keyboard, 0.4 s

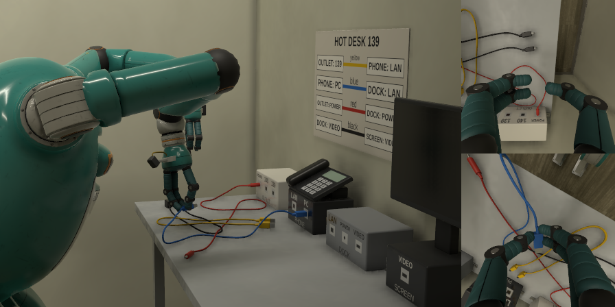R -114 398 1613, 17 97 -17, -70 24 67, 7, tips 0 -14 145, 12 9 146, -12 13 146. L -113 312 1923, 0 100 0, -22 0 98, 19, tips 0 19 130, 12 -17 131, -12 -18 131. Base. Camera 471, 0 17 99, 100 0 0

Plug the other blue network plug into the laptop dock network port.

R> d80 r11 s52 i6 e10 j4 x7 L> x1
